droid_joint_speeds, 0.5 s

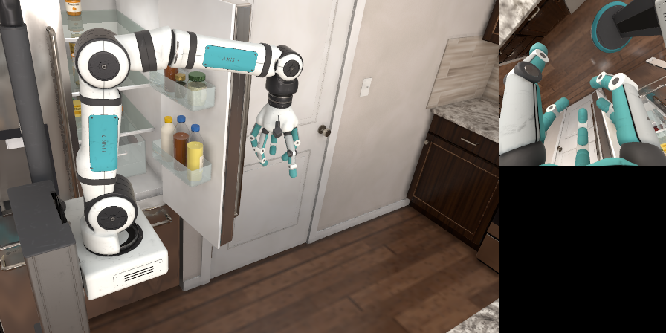R joints 12 -4 103 0 81 -102, 470 -84 1470, 0 0 -100, 0 100 0, 88, tips 0 -90 147, 32 -11 147, 19 26 146, -19 26 146, -32 -11 147. Torso joints 921. Camera -143 -858 2019, 49 70 -51, 84 -53 9

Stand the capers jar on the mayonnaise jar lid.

[0.00, 0.00, 0.00, 0.00, 0.00, 0.00, 0.44, 0.000, 0.000, 0.000, 0.000, 0.000, 0.000, 0.000, 0.000, 0.000, 0.000, 0.000, 0.000, 0.000, 0.000, 0.000, 0.091]
